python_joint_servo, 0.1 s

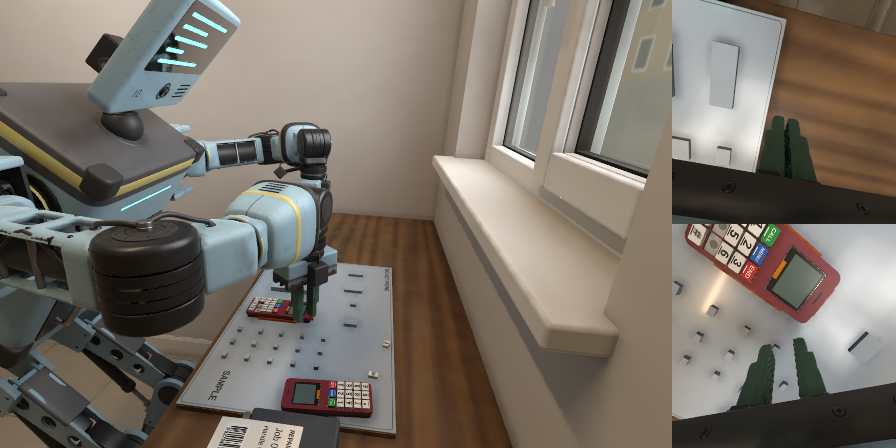R joints 128 23 -93 99 -87 88 -63, 507 -66 56, 0 0 -100, 67 74 0, 21. L joints 123 57 -76 117 95 -101 59, 463 271 114, 0 0 -100, 2 100 0, 3. Torso joints 282. Base. Camera 613 -682 460, -8 94 -34, 99 10 4
right.servo_j([2.232, 0.408, -1.618, 1.724, -1.521, 1.533, -1.092])
right.gripper.move(0.021)
left.servo_j([2.147, 1.002, -1.329, 2.046, 1.658, -1.770, 1.031])
left.gripper.move(0.003)
torso.move(0.282)
base.move(0.000, 0.000, 0.000)

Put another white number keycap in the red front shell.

right.servo_j([2.226, 0.440, -1.620, 1.583, -1.525, 1.542, -0.934])
left.gripper.move(0.006)
